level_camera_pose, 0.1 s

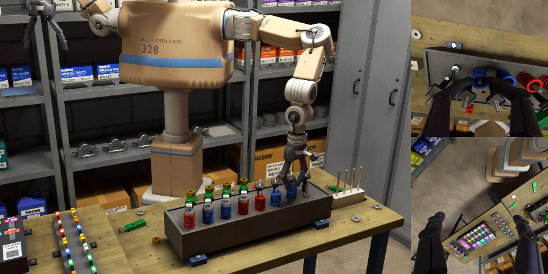R -538 220 1443, 0 100 0, 97 0 -25, 126, tips 0 -74 146, 0 74 147. L 282 622 1214, 0 100 1, -80 0 -60, 26, tips 0 22 145, 0 -21 146. Base. Camera 1582, 0 35 93, 100 0 0
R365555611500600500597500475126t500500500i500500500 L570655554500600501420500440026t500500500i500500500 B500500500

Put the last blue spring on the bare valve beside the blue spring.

L570658554500600500420500440012t500483494i500523491
